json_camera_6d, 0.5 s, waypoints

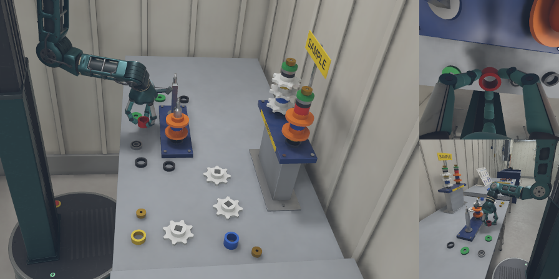R -240 -72 1568, -9 78 62, -27 58 -77, 37, tips 0 -25 152, 24 14 152, -24 14 152. Base. Camera 995, 9 -78 -62
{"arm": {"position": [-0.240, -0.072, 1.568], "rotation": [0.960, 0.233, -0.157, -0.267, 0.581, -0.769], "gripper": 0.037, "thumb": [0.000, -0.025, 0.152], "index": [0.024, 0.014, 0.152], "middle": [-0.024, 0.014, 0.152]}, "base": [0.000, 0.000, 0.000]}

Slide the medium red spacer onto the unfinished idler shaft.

{"arm": {"position": [-0.183, -0.138, 1.484], "rotation": [0.850, 0.382, -0.364, -0.520, 0.492, -0.698], "gripper": 0.022, "thumb": [0.000, -0.019, 0.150], "index": [0.016, 0.009, 0.149], "middle": [-0.017, 0.010, 0.150]}, "base": [0.000, 0.000, 0.000]}
